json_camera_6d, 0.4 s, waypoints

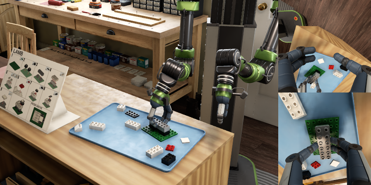R 87 128 1526, 2 90 44, 78 -28 55, 27, tips 0 -23 144, 12 21 146, -12 21 145. L 312 105 1378, 1 90 43, -30 41 -86, 42, tips 0 30 130, 12 -29 131, -12 -29 131. Base. Camera 827, -1 -90 -43
{"right": {"position": [0.087, 0.128, 1.526], "rotation": [-0.621, -0.333, 0.710, 0.784, -0.284, 0.552], "gripper": 0.027, "thumb": [0.000, -0.023, 0.144], "index": [0.012, 0.021, 0.146], "middle": [-0.012, 0.021, 0.145]}, "left": {"position": [0.312, 0.105, 1.378], "rotation": [0.954, 0.124, -0.273, -0.300, 0.414, -0.860], "gripper": 0.042, "thumb": [0.000, 0.030, 0.130], "index": [0.012, -0.029, 0.131], "middle": [-0.012, -0.029, 0.131]}, "base": [0.000, 0.000, 0.000]}

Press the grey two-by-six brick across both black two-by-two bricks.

{"right": {"position": [0.086, 0.108, 1.511], "rotation": [-0.539, -0.347, 0.768, 0.842, -0.236, 0.485], "gripper": 0.034, "thumb": [0.000, -0.027, 0.144], "index": [0.012, 0.024, 0.146], "middle": [-0.012, 0.025, 0.146]}, "left": {"position": [0.311, 0.104, 1.378], "rotation": [0.957, 0.118, -0.266, -0.291, 0.417, -0.861], "gripper": 0.042, "thumb": [0.000, 0.030, 0.130], "index": [0.012, -0.029, 0.130], "middle": [-0.012, -0.029, 0.130]}, "base": [0.000, 0.000, 0.000]}
